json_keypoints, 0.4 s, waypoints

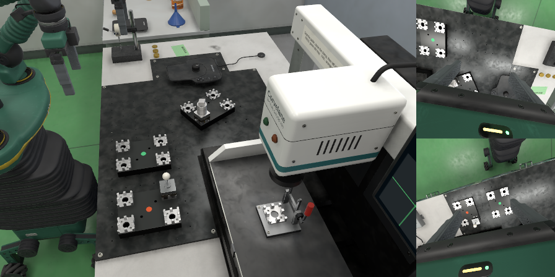R 423 -262 1272, 0 0 -100, 0 100 0, 110. L 541 133 1231, 0 0 -100, 0 100 0, 110. Base. Camera 678 -1041 1775, 11 70 -71, 99 -15 1
{"right": {"points": [423.2, -262.2, 1392.0, 423.1, -327.1, 1271.9, 423.0, -197.1, 1272.1]}, "left": {"points": [540.8, 132.6, 1350.5, 540.6, 197.6, 1230.6, 540.6, 67.6, 1230.5]}, "base": [0.0, 0.0, 0.000]}

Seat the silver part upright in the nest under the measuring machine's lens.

{"right": {"points": [478.1, -255.8, 1340.2, 450.5, -281.4, 1209.0, 499.7, -165.2, 1240.4]}, "left": {"points": [540.5, 132.3, 1350.6, 540.4, 197.4, 1230.6, 540.4, 67.4, 1230.6]}}
